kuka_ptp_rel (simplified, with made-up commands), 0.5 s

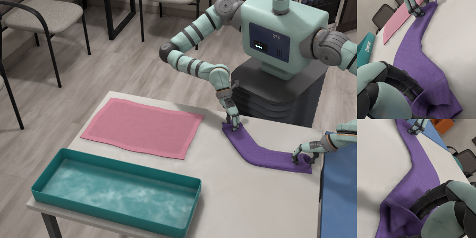R joints 65 38 -67 122 60 -71 53, 396 44 15, 4 7 -100, 45 89 8, 34, tips 12 15 104, 18 62 106, 4 62 105. L joints -7 75 7 116 119 -63 -32, 385 353 15, 4 -7 -100, -51 86 -8, 34, tips 12 -16 104, 18 -62 105, 3 -62 105. Torso joints 171. Base. Camera 1429 713 1072, -56 -52 -64, -68 74 0

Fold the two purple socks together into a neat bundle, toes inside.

R: PTP_REL {A1 -0.43, A2 -0.46, A3 0.48, A4 -0.40, A5 -1.07, A6 1.32, A7 -0.50}
R: GRIP(24.0)
R: SET_thumb({thumb_x -0.8, thumb_y 0.5, thumb_z -0.3})
R: SET_index({index_x 0.0, index_y -4.8, index_z -0.1})
R: SET_middle({middle_x 0.0, middle_y -5.7, middle_z -0.1})
L: PTP_REL {A1 0.56, A2 -1.35, A3 -0.26, A4 -0.06, A5 0.32, A6 0.50, A7 -0.95}
L: GRIP(0.0)
L: SET_thumb({thumb_x 2.0, thumb_y -20.5, thumb_z -6.6})
L: SET_index({index_x -1.0, index_y 15.4, index_z -3.9})
L: SET_middle({middle_x 0.0, middle_y 11.3, middle_z -2.6})
